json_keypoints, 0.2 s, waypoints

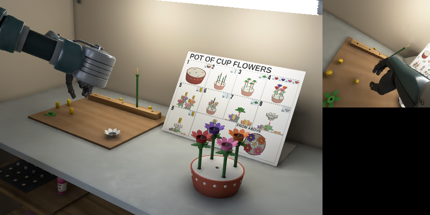R 507 -232 97, 0 -1 -100, 81 -59 0, 28, tips 15 25 124, 24 68 125, 6 69 125, -10 40 66, -21 39 60. Base. Camera -699 -898 543, 90 26 -34, 29 -96 3
{"arm": {"points": [507.3, -231.2, 217.4, 487.6, -217.7, 97.4, 526.3, -246.1, 97.4], "thumb": [15.1, 25.2, 124.4], "index": [23.5, 67.8, 125.4], "middle": [6.1, 68.7, 125.2], "ring": [-9.9, 39.9, 66.5], "little": [-21.1, 39.0, 59.7]}, "base": [0.0, 0.0, 0.000]}

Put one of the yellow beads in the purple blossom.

{"arm": {"points": [514.5, -197.8, 200.7, 494.5, -184.9, 80.7, 533.5, -212.0, 80.7], "thumb": [15.0, 25.6, 124.4], "index": [23.6, 68.0, 125.5], "middle": [6.1, 68.6, 125.3], "ring": [-9.9, 40.0, 66.6], "little": [-21.4, 39.0, 60.0]}}
